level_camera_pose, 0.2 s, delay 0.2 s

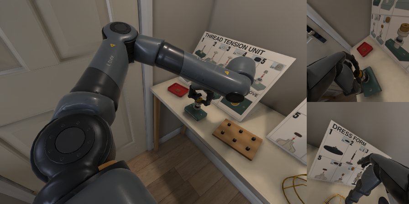R 513 243 155, 0 100 0, 98 0 22, 96, tips 17 -13 122, 29 106 123, 6 107 125, -18 107 121. L 198 391 438, -1 100 0, 64 0 -77, 11, tips 17 -26 108, 26 -65 109, 6 -44 75, -13 -40 67. Camera 471, 0 67 74, 100 0 0
R628561289500600500598500522096t500500500i500500500m500500500r500500500 L549598359499600500564500423011t500500500i500500500m500500500r500500500

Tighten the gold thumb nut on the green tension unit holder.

L549598360500600499503499400000t501495498i500506497m500500497r500500497
